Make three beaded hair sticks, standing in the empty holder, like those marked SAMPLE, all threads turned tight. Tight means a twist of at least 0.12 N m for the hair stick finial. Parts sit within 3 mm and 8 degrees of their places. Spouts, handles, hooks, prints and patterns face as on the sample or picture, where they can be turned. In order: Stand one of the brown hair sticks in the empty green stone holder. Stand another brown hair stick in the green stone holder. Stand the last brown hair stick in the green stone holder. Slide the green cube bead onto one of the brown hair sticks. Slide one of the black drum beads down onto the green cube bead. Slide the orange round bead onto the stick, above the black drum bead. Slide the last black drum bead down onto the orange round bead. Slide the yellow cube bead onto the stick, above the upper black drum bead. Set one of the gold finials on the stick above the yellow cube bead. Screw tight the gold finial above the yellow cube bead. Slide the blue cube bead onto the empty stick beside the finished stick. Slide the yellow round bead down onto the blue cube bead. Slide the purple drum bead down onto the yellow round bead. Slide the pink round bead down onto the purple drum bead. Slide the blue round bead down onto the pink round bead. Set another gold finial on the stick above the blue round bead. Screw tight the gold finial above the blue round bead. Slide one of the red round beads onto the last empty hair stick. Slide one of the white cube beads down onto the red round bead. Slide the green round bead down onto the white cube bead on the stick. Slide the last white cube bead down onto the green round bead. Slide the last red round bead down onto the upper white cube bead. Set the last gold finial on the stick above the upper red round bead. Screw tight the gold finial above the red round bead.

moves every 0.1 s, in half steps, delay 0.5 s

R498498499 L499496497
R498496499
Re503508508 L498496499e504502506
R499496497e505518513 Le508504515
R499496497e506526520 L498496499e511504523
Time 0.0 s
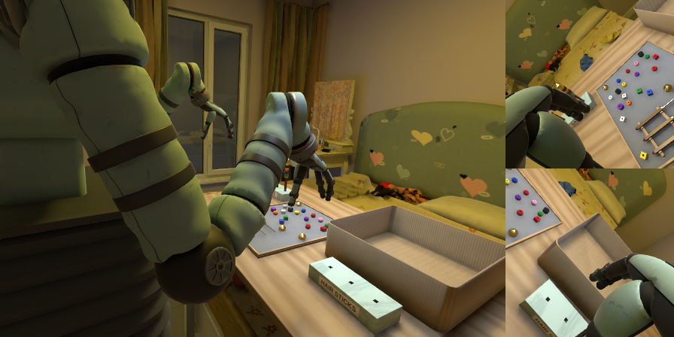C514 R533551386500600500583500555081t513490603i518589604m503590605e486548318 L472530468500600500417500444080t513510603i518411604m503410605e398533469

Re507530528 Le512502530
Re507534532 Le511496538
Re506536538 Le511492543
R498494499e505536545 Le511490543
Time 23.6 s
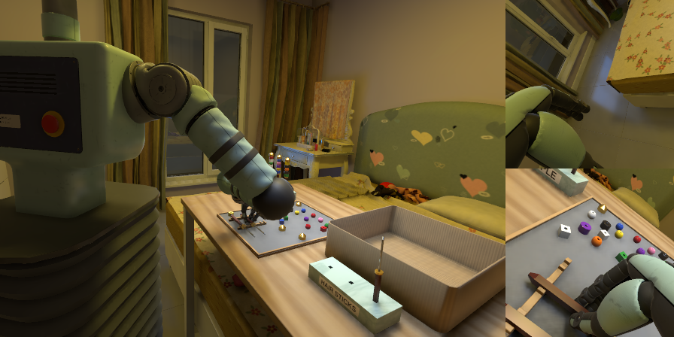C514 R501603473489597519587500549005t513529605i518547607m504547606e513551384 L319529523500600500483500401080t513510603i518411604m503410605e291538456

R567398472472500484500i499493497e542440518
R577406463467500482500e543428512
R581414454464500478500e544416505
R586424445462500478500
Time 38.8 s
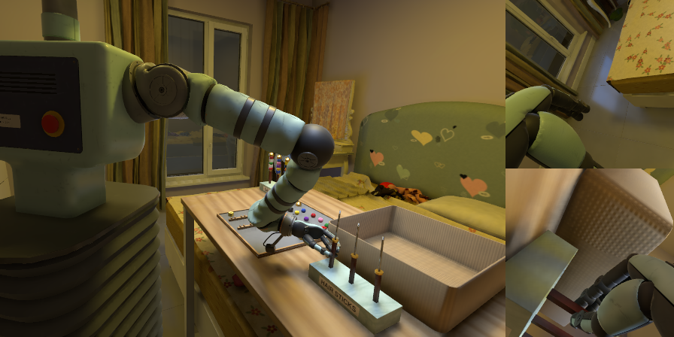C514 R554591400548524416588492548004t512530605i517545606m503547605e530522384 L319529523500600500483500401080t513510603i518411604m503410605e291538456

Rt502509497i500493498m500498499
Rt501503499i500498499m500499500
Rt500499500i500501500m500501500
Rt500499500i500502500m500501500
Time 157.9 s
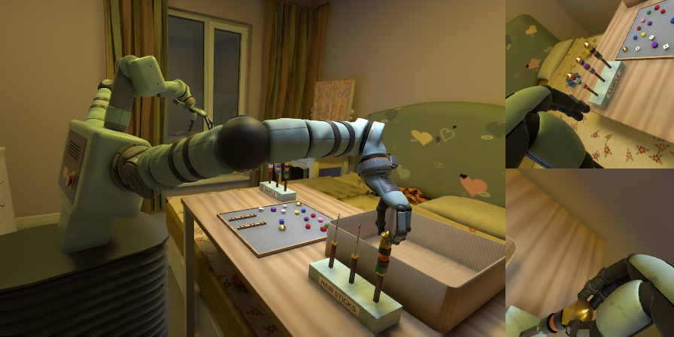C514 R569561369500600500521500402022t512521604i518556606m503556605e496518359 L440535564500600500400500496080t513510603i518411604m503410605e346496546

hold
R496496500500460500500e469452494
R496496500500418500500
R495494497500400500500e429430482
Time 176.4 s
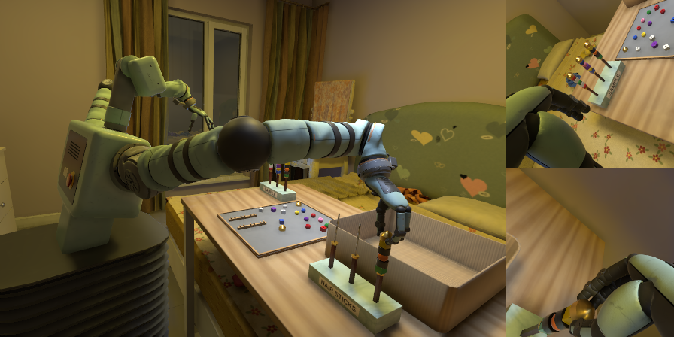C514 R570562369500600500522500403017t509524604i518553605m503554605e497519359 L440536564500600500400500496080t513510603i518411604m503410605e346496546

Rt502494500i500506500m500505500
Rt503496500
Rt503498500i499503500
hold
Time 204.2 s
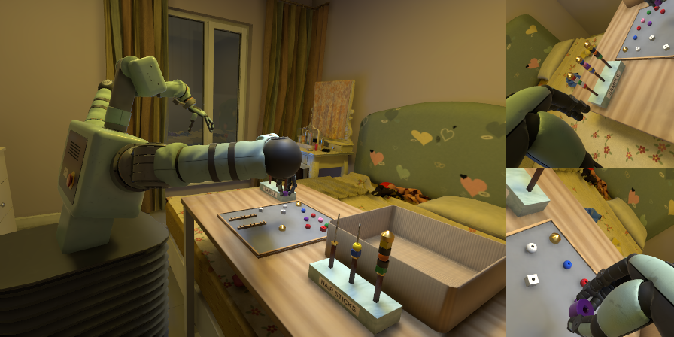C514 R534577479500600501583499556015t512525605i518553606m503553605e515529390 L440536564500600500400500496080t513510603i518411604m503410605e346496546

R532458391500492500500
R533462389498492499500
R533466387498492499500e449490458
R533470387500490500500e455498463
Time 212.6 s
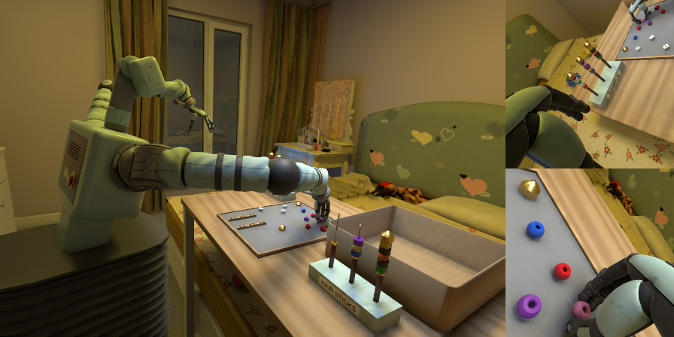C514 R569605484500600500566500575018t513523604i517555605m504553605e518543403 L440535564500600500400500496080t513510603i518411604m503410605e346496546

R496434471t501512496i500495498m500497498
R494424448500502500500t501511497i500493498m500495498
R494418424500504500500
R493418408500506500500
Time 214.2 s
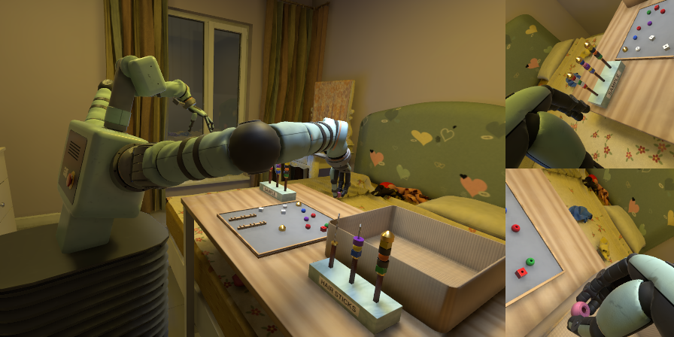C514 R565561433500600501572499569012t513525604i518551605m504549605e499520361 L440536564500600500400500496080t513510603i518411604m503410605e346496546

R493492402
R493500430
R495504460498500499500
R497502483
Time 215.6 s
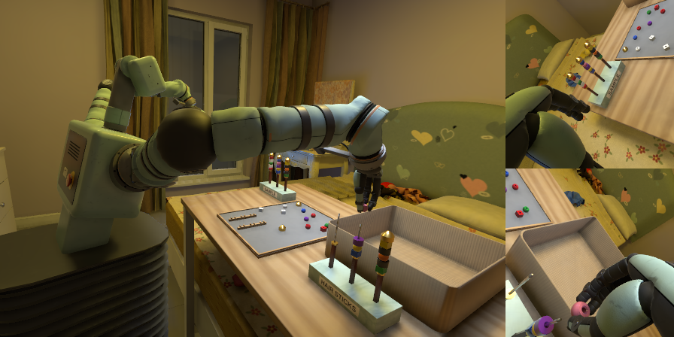C514 R562552384500600500573500569012t513525604i518551605m504549605e477516344 L440535564500600500400500496080t513510603i518411604m503410605e346496546

R499518497
R499524497
R498526499
R498522499
R498518499
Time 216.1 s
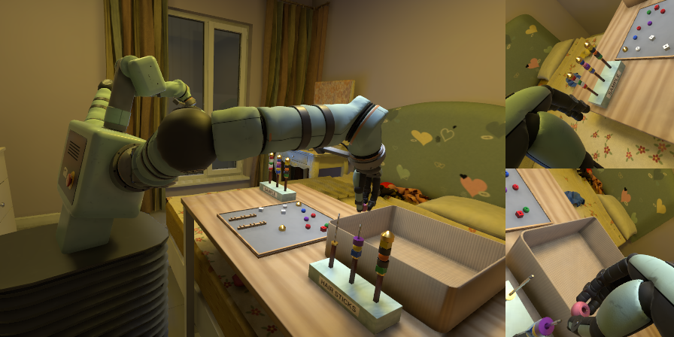C514 R562552384500600500573500569012t513525604i518551605m504549605e477516344 L440535564500600500400500496080t513510603i518411604m503410605e346496546

R497522501
R495528502
R495530502
R496526500t500508498i499495498m500498499
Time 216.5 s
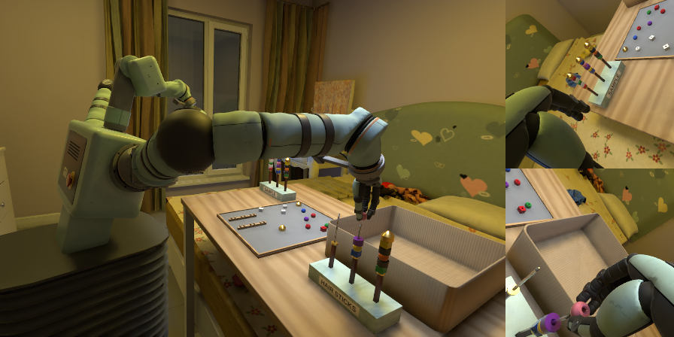C514 R562558384500600500573500569012t513525604i518551605m504549605e477517344 L440535564500600500400500496080t513510603i518411604m503410605e346496546

R497514501t500503500i500498500m500499500
R497504501t500499500i500501500m500501500
Rt500499500i500501500m500501500
Rt500498500i500502500m500502500
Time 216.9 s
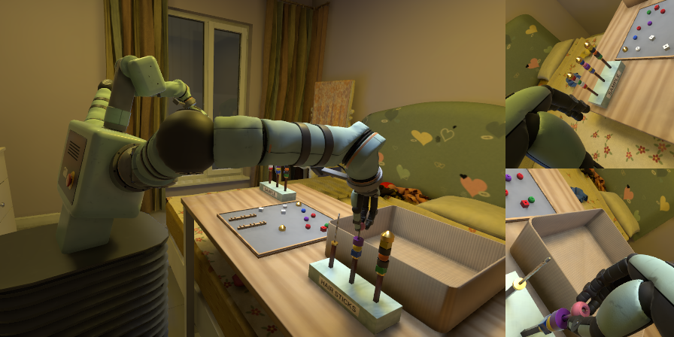C514 R562564384500600500573500569012t513525604i518551605m504549605e477517344 L440535564500600500400500496080t513510603i518411604m503410605e346496546

Rt500498500i500503500m500503500
Rt500495500i500506500m500507500
Rt500494500i500507500m500509500
Rt500496500
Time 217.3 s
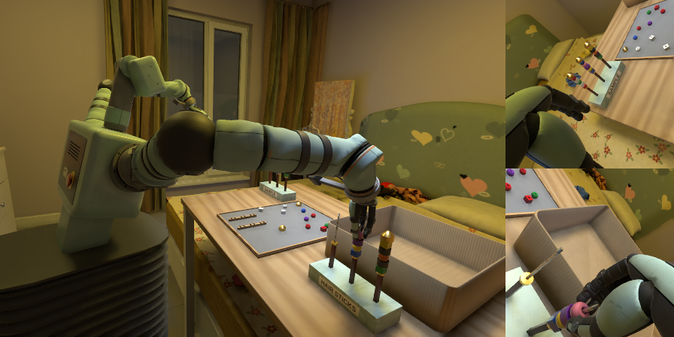C514 R562569384500600500573500569014t513524605i518552605m504550606e477517344 L440535564500600500400500496080t513510603i518411604m503410605e346496546

hold
Rm500502500
R498482499
R498466499
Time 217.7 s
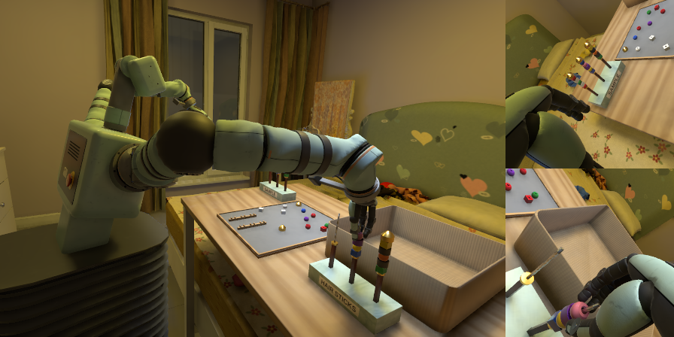C514 R562569384500600500573500569020t513521605i518556605m503554605e477517344 L440535564500600500400500496080t513510603i518411604m503410605e346496546

R497450501
R499442506e505502503
R506450529
R515466558
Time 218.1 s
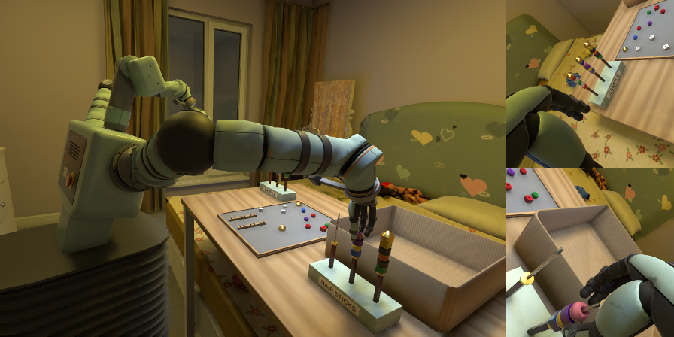C514 R562568384500600500573500569030t513518605i518561605m503561606e477517344 L440535564500600500400500496080t513510603i518411604m503410605e346496546

R520482589
R522492612
R520500620
R517508623
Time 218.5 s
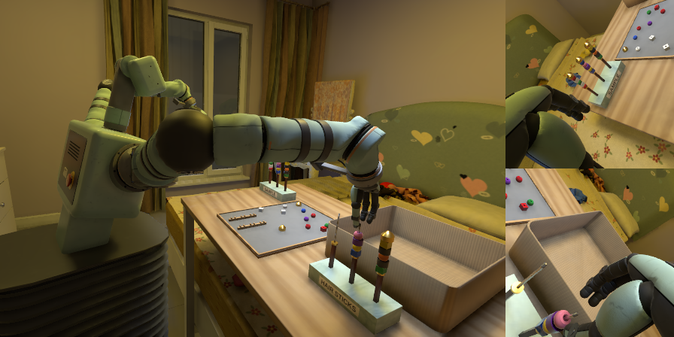C514 R562559385500600500573500569031t513517605i518561605m503561606e477517344 L440535564500600500400500496080t513510603i518411604m503410605e346496546

R511514622
R506518622
R502524623
R498530621e551516575
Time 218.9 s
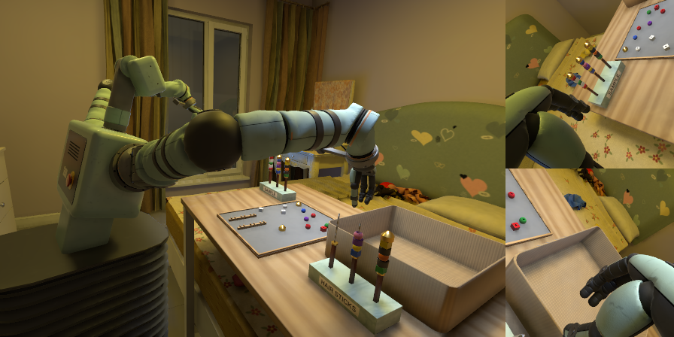C514 R567555403500600500573500569031t513517605i518561605m503561606e487517351 L440536564500600500400500496080t513510603i518411604m503410605e346496546

R493534618501498498500
R489536617501496498500
R485542615501494498500
R483546611501494498500
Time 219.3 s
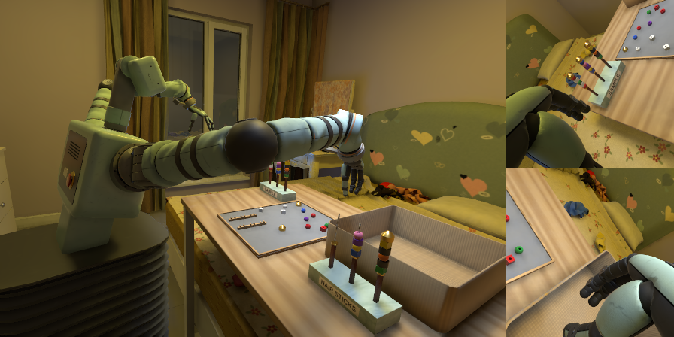C514 R571559430499600500573501569031t513517605i518561605m503561606e501520364 L440535564500600500400500496080t513510603i518411604m503410605e346496546

R476552611500494500500
R472556606500494500500
R469558603501496498500
R464560598503496499500e505532587
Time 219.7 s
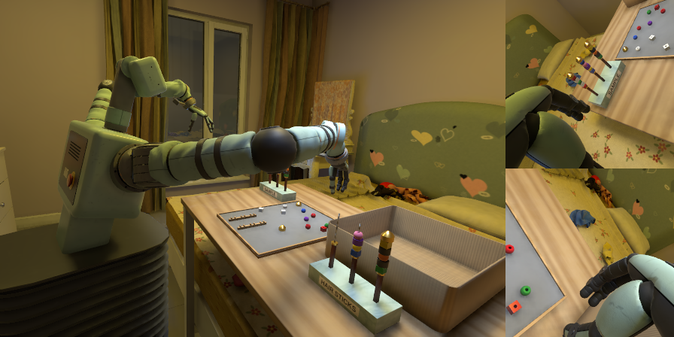C514 R570567457500600500572500570031t513517605i518561605m503561606e511524380 L440536564500600500400500496080t513510603i518411604m503410605e346497546

R463562587503496499500e500532580
R466558572501496498500
R473544547
R484528524
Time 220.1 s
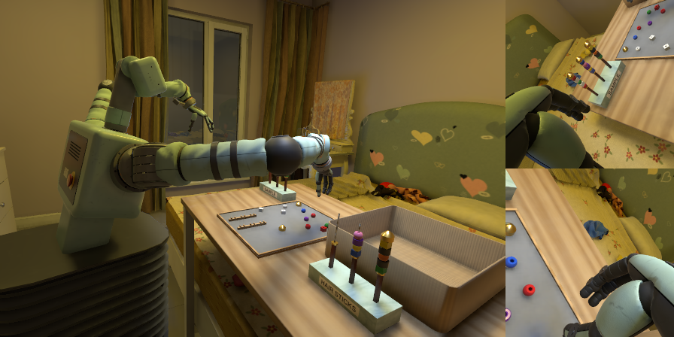C514 R566579482499600499568501573031t513517605i518561605m503561606e517530399 L440536564500600500400500496080t513510603i518411604m503410605e346497546

R492512507
R496502500
hold
hold
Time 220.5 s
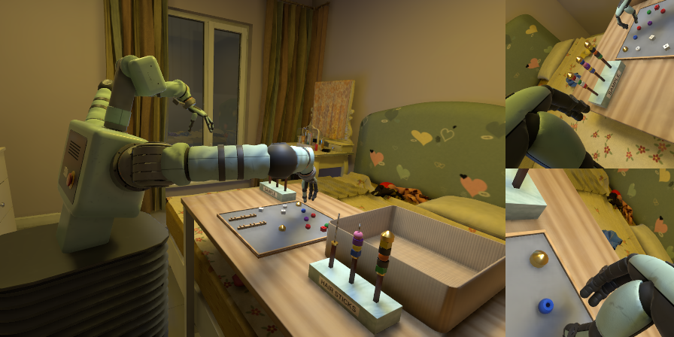C514 R559592503500600500566500575031t513517605i518561605m503561606e518537416 L440536564500600500400500496080t513510603i518411604m503410605e346496546

hold
hold
R500496496
R502496496
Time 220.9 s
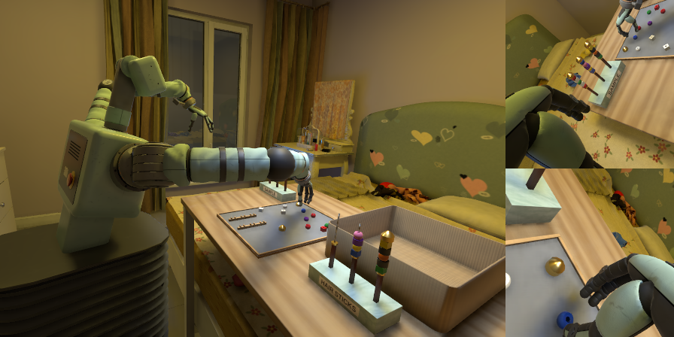C514 R556597506500600500566500575031t513517605i518561605m503561606e517539419 L440535564500600500400500496080t513510603i518411604m503410605e346496546

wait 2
R497506496
R498514495
R499524497
R499530497t500504500i500497500m500497500
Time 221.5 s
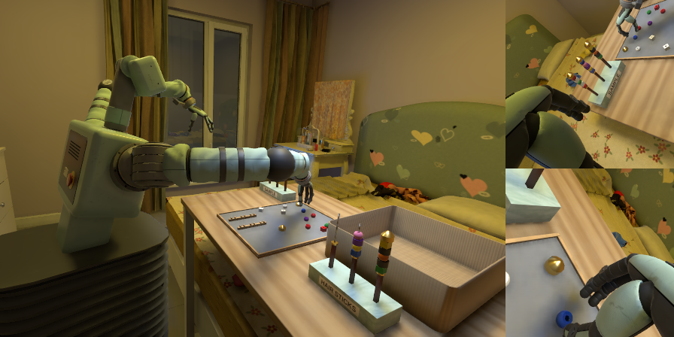C514 R557597506500600500566500575031t513517605i518561605m503561606e517539419 L440536564500600500400500496080t513510603i518411604m503410605e346496546

R499524497t500506500i500495500m500494500
R498514499i500495500
Rt500505500i500495500m500494500
Rt500504500i500495500m500494500
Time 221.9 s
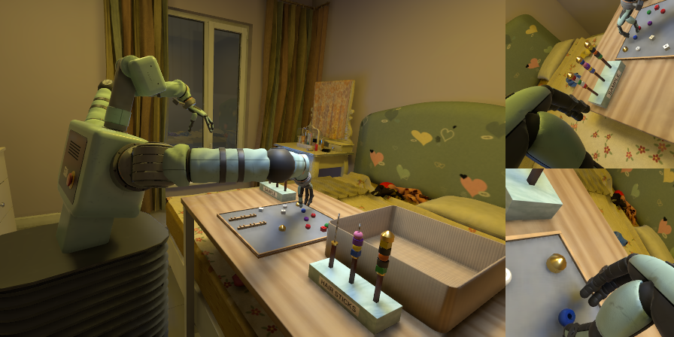C514 R557599506500600500566500575031t513517605i518561605m503561606e517540419 L440536564500600500400500496080t513510603i518411604m503410605e346496546

Rt500504500i500495500m500494500
Rt500505500i500494500m500494500
R497494496t500500499i500500499m500494500
R497482496t500505499i500497499m500499499
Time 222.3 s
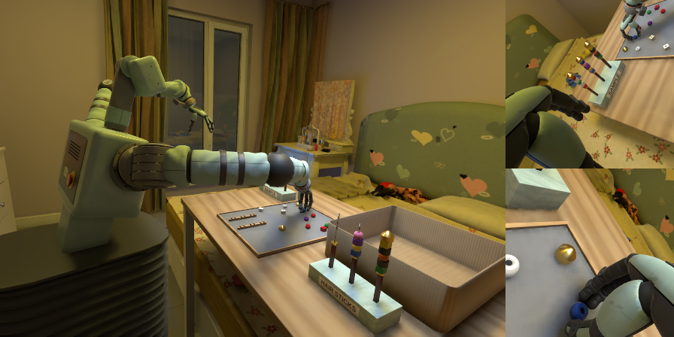C514 R557604506500600500566500575022t513522605i518557605m503557606e517543420 L440536564500600500400500496080t513510603i518411604m503410605e346496546

R497466496t501510497i499495498m500499498
R499450484
R500438467m500497499
R501428441500502500500i500494499
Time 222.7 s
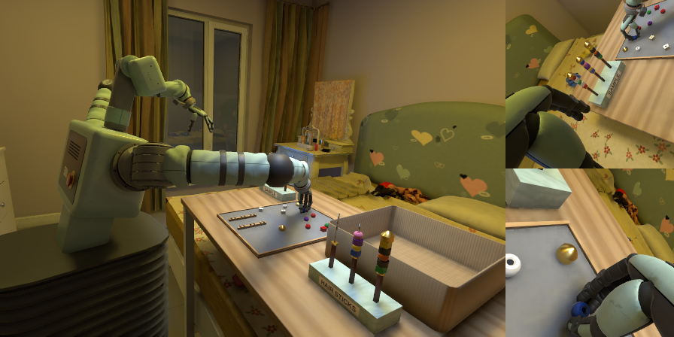C514 R557604506500600500566500575014t513525605i518552606m503551606e517544420 L440536564500600500400500496080t513510603i518411604m503410605e346496546

R504422413500504500500t500510497i500493498m500496498e500454420
R504422398500506500500i500492498e494452411
R503428391499506502500t501511497i499492497m501496498e486456409
R505434387499506502500
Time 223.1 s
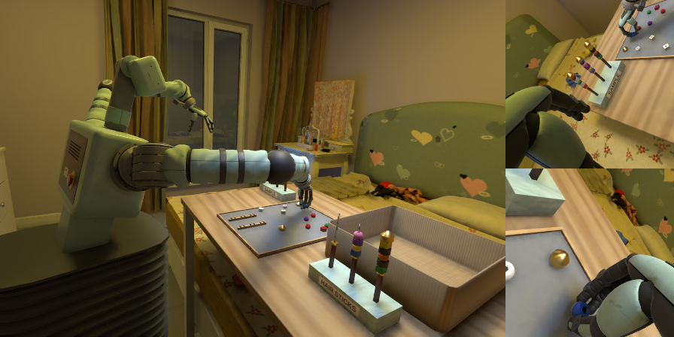C514 R557598504500600500566500575013t513526605i518552605m503550605e518540417 L440536565500600500400500496080t513510603i518411604m503410605e346496546

R506436385499506502500
R505442383499506502500
R505444383499506502500
R504448380
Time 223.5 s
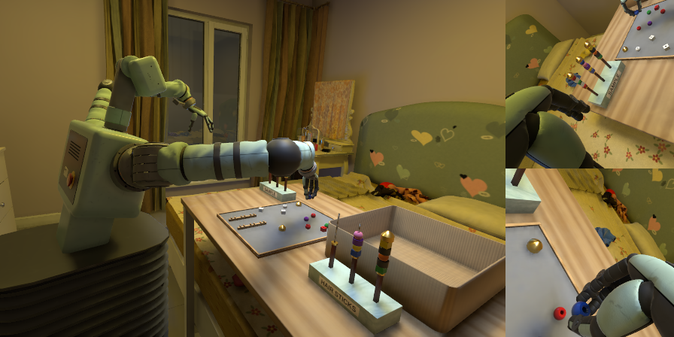C514 R558582487501600501568499573012t513526604i518552606m503550605e517530400 L440536564500600500400500496080t513510603i518411604m503410605e346496546

R505452378499502502500
R505456376
R505460376
R504464376
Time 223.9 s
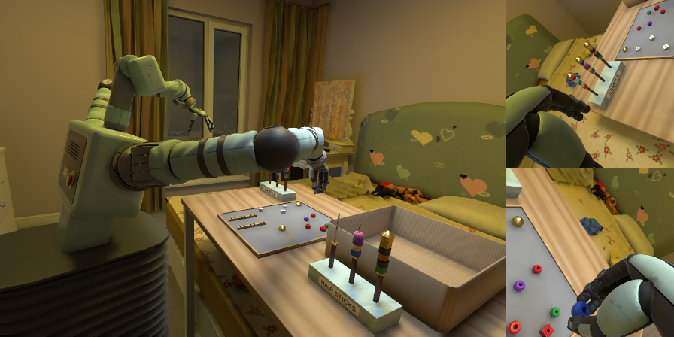C514 R559569463501600501571499570012t513526604i517552605m504550605e510523378 L440535564500600500400500496080t513510603i518411604m503410605e346496546

R505466374e447498453
R505472372e453504460
R506478375
R505486383
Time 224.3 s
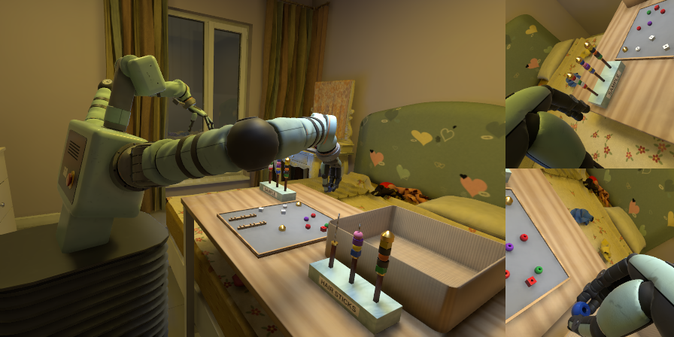C514 R560559436500600501573499569012t513526604i517552605m504550605e498519361 L440535564500600500400500496080t513510603i518411604m503410605e346496546

R503494395
R502500426
R500506458
R498504481
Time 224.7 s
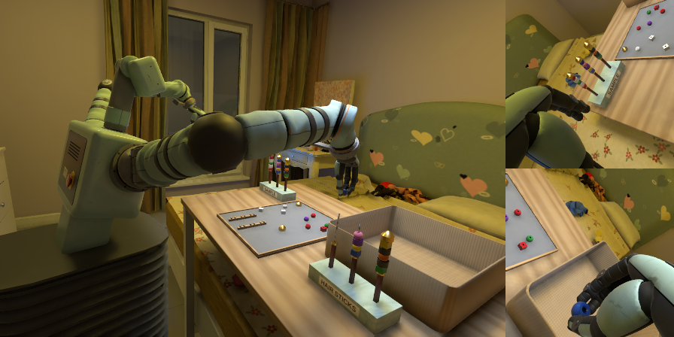C514 R561552408500600501573500569012t513526604i517552605m504550605e485518349 L440536564500600500400500496080t513510603i518411604m503410605e346497547

hold
hold
hold
hold
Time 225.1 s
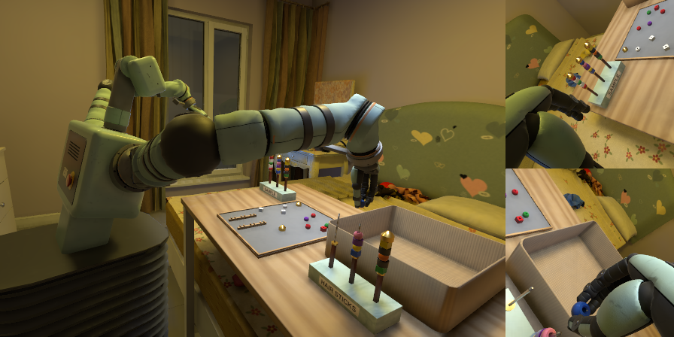C514 R562551386500600501573500569012t513526604i517552605m504550605e478518344 L440535564500600500400500496080t513510603i518411604m503410605e346496547

hold
R496496503
hold
hold
hold
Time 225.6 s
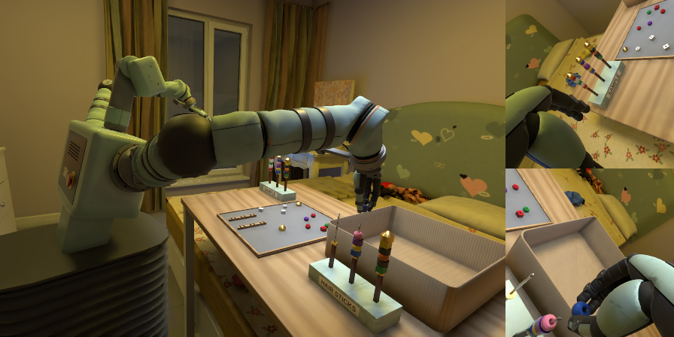C514 R562552384500600500573500569012t513526604i517552605m504550605e478518344 L440535564500600500400500496080t513510603i518411604m503410605e346496547

R498508499
R500520500
R499526502
R497528501
R496522498
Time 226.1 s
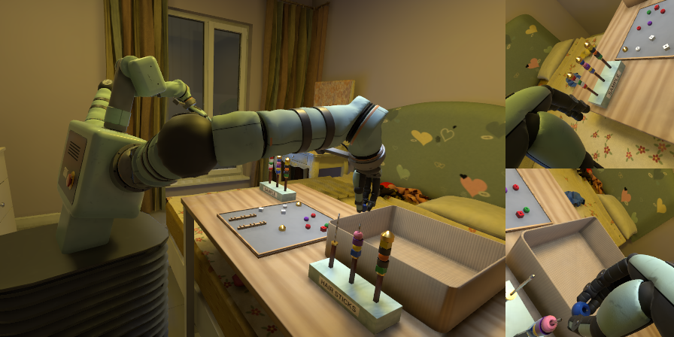C514 R562552384500600500573500569012t513526604i517552605m504550605e478518344 L440535564500600500400500496080t513510603i518411604m503410605e346496546

R496518498
R497520501
R497522501t500509497i500494498m500498499
R496514500t500503500i500498500m500499500
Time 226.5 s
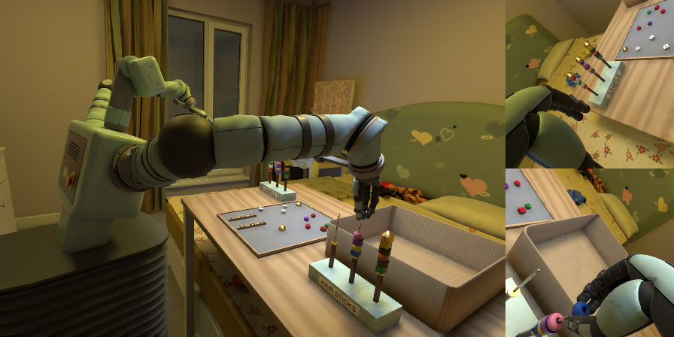C514 R562558384500600500573500569012t513526604i517552605m504550605e478518344 L440535564500600500400500496080t513510603i518411604m503410605e346496546

R496504500t500499500i500501500m500501500
Rt500499500i500501500m500501500
Rt500498500i500502500m500502500
Rt500498500i500502500m500503500
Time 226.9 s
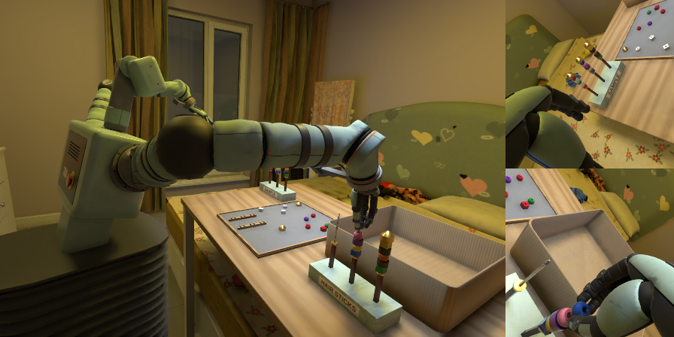C514 R562563384500600500573500569012t513526604i517552605m504550605e477519344 L440535564500600500400500496080t513510603i518411604m503410605e346496546

Rt500495500i500506500m500507500
Rt500494500i500507500m500509500
hold
hold
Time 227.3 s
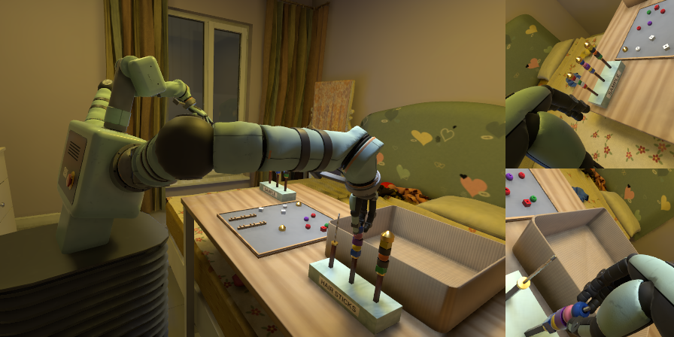C514 R562565384500600500573500569016t512524605i518553606m504551605e477519343 L440535564500600500400500496080t513510603i518411604m503410605e346496546

hold
hold
R498484499
R497468501501500498500t501499500i500501500m500501500
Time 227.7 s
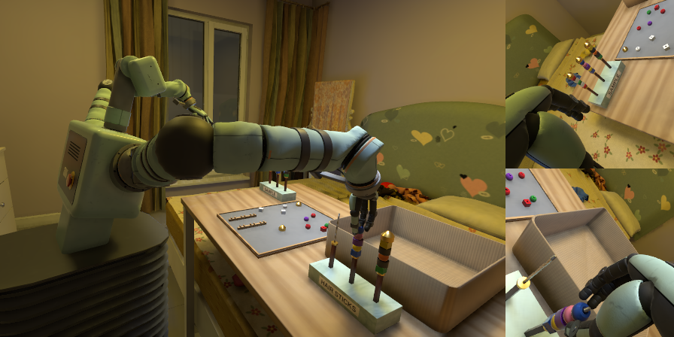C514 R562565384500600500573500569028t512519605i518559606m504559605e477519343 L440535564500600500400500496080t513510603i518411604m503410605e346496546

R494450508t501497500i500503500m500503500e503502499
R489440519498502499500t500497500e505500503
R479436545498504499500
R467442575500506500500
R459458596500510500500
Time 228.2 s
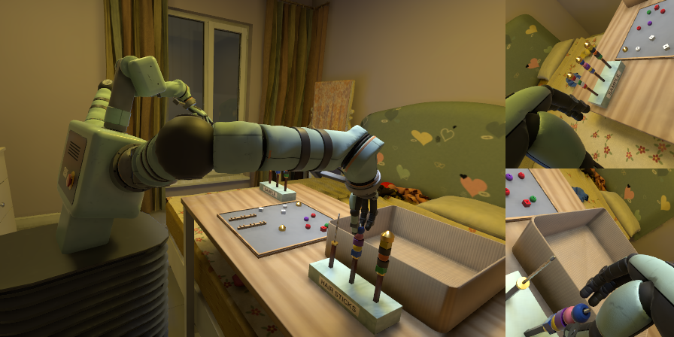C514 R562564384500600500573500569031t512518605i518561606m504561605e477519343 L440535564500600500400500496080t513510603i518411604m503410605e346496546

R455478605500512500500
R454500607502512501500
R454520607503510499500
R456538603503510499500
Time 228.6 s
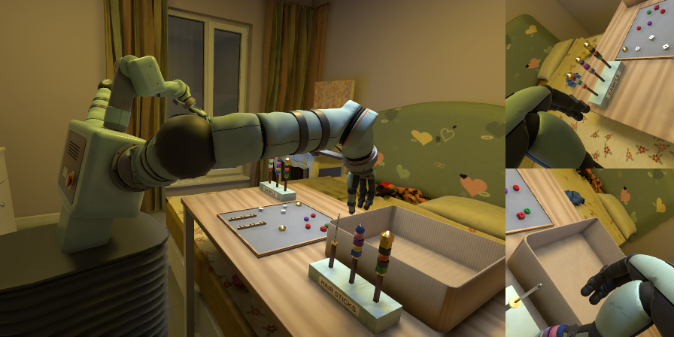C514 R560552389501600500574500568036t513515605i518564606m503564606e477518344 L440536564500600500400500496080t513510603i518411604m503410605e346496546

R458550597502510501500
R461560592
R462568588500502500500
R464576580
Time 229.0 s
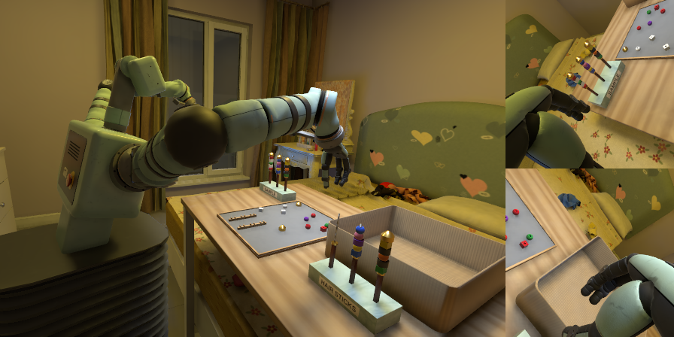C514 R551548412501600499579500561037t513515605i518564606m503564606e480515347 L440536564500600500400500496080t513510603i518411604m503410605e346496546

R466582577
R468586571e558534561
R471588566
R473584556503500499500
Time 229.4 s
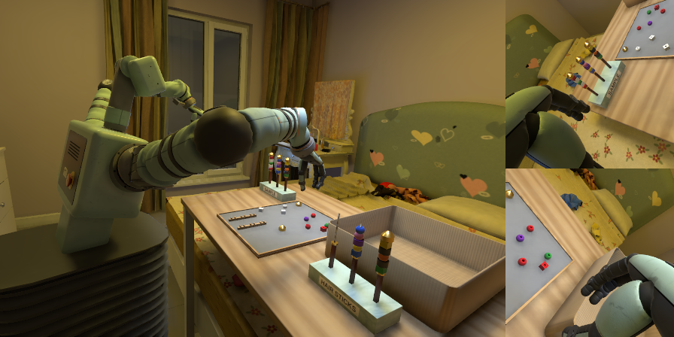C514 R542559434501600499583500556037t513515605i518564606m503564606e490516354 L440536564500600500400500496080t513510603i518411604m503410605e346496546

R479576545
R486554529
R491532514
R496514505
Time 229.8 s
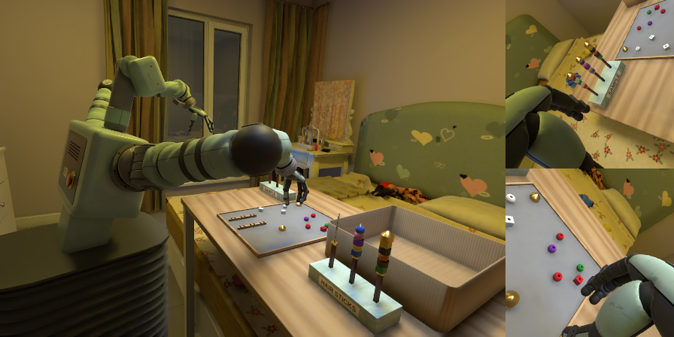C514 R535578452500600499583500556037t513515605i518564606m503564606e503523366 L440536564500600500400500496080t513510603i518411604m503410605e346496546

hold
hold
R499496497
hold
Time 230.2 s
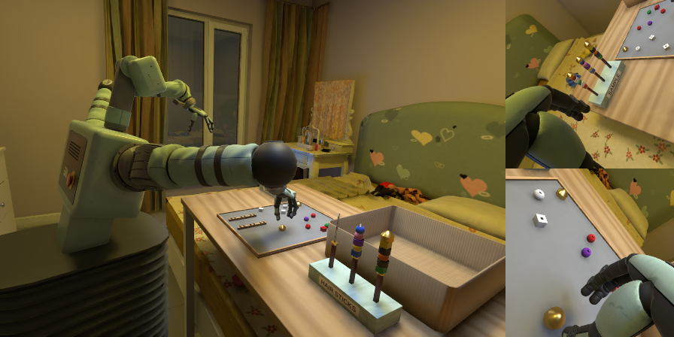C514 R531595462501600500583500556037t513515605i518564606m503564606e511531376 L440536564500600500400500496080t513510603i518411604m503410605e346496546

hold
R499496497
hold
R499498497
hold
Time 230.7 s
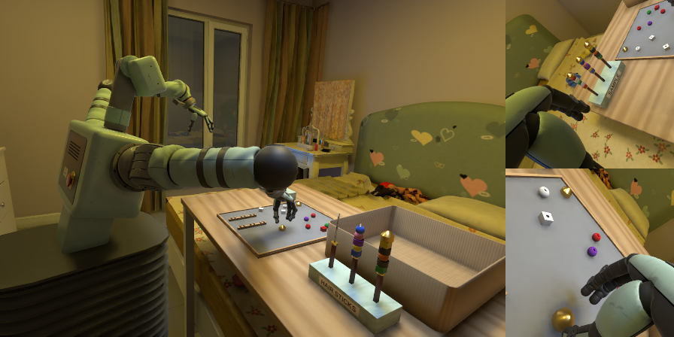C514 R531597463501600500583499556037t513515605i518564606m503564606e512532377 L440536564500600500400500496080t513510603i518411604m503410605e346496546

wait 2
R498504499
R498514499499500502500
R497524501
R497530501t500504500i500496500m500497500
R496524498t500507500i500494500m500494500
R496512498i500494500
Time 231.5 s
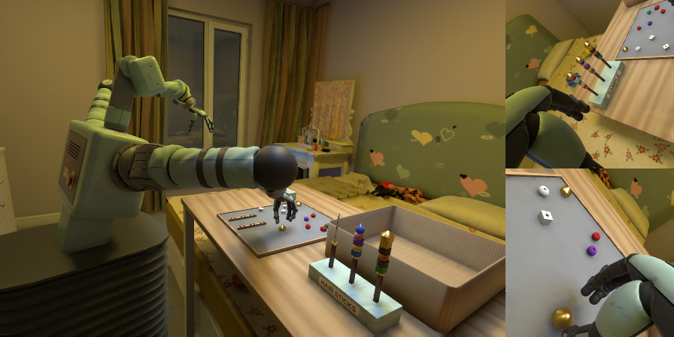C514 R531597463501600500583499556037t513515605i518564606m503564606e512532377 L440536564500600500400500496080t513510603i518411604m503410605e346496546

R498504499t500506500i500493500m500494500
Rt500505500i500493500m500494500
Rt500505500i500493500m500494500
Rt500500499i500498499m500494499
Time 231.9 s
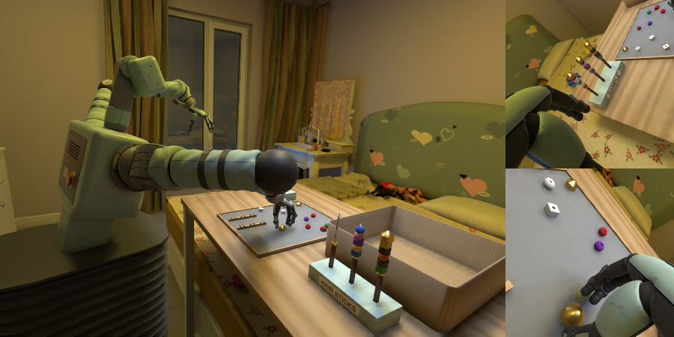C514 R531602463500600500583500556036t513515605i518563606m503564606e513535378 L440536564500600500400500496080t513510603i518411604m503410605e346496546

R498496499t500504499i500496499m500499499
R498484499t501509498i500494498m500499499
R498466499t501514497i499492498m500499499
R497442496t502514496i499491497m500497499
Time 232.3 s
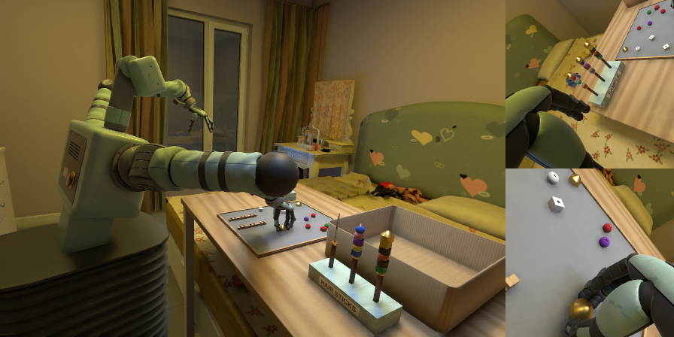C514 R531604463500600500583500556021t513522605i518556606m504556606e513536379 L440535564500600500400500496080t513510603i518411604m503410605e346496546

R501420494
R505400485m500496499
R508388473
R515386459
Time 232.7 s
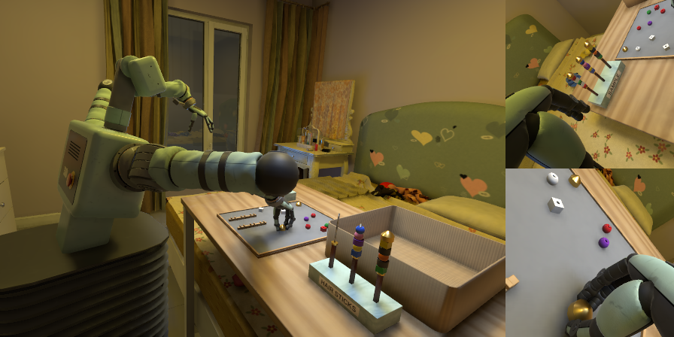C514 R531603463500600500583500556020t512522605i518554606m503554605e513535378 L440536564500600500400500496080t513510603i518411604m503410605e346496546

R521390446
R525400432
R531410422
R532422413500496500500
